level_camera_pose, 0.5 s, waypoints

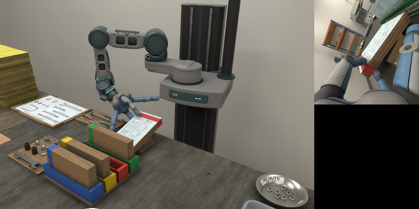R -80 534 1062, 65 15 -75, 15 94 32, 30, tips 0 -13 158, 124 0 138, 0 36 158, -125 0 138. Base. Camera 620, 0 41 91, 100 -1 0
R480634515565515425515594532030t500500500i500500500m500500500r500500500 B500500500

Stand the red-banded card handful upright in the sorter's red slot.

R480633515565515425515594532010t500519489i493500506m500470486r506500505 B501500500
